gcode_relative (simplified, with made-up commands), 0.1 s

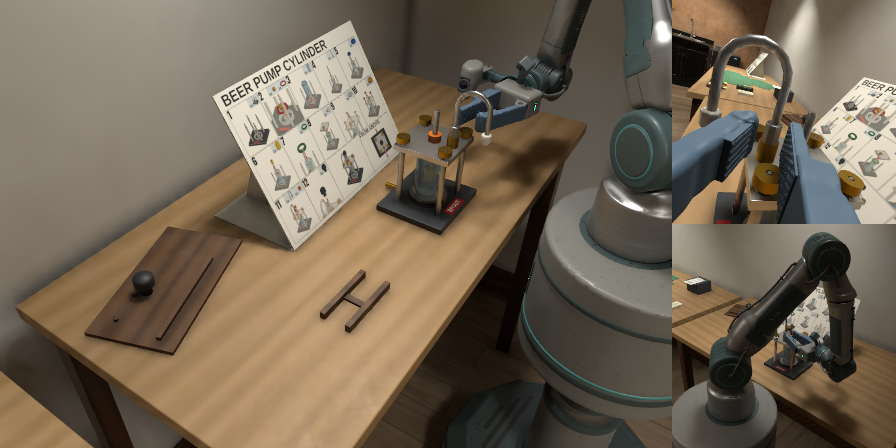R 356 40 186, 15 99 -1, 99 -15 0, 23. Base. Camera -99 908 695, 52 -58 -62, -75 -66 0

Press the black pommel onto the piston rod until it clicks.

G91 G1 X0.9 Y0.6 Z12.9 A-0.1 B0.2 C0.0 S22.8
